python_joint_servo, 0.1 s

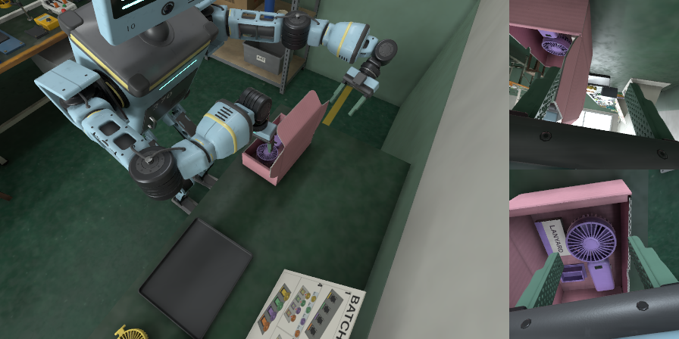R joints 125 15 -91 99 -87 81 -7, 472 24 902, 4 14 -99, -100 -2 -4, 72. L joints 123 30 -97 25 145 -104 77, 643 293 957, -18 -74 -64, 97 -24 0, 72. Torso joints 352. Base. Camera 723 -425 1596, -26 44 -86, 84 55 2
right.servo_j([2.189, 0.258, -1.589, 1.727, -1.521, 1.419, -0.120])
right.gripper.move(0.072)
left.servo_j([2.150, 0.518, -1.697, 0.433, 2.522, -1.810, 1.345])
left.gripper.move(0.072)
torso.move(0.352)
base.move(0.000, 0.000, 0.000)

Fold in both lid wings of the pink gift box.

right.servo_j([2.170, 0.451, -1.560, 1.853, -1.502, 1.354, -0.185])
right.gripper.move(0.073)
left.servo_j([2.148, 0.516, -1.697, 0.430, 2.522, -1.810, 1.343])
torso.move(0.353)
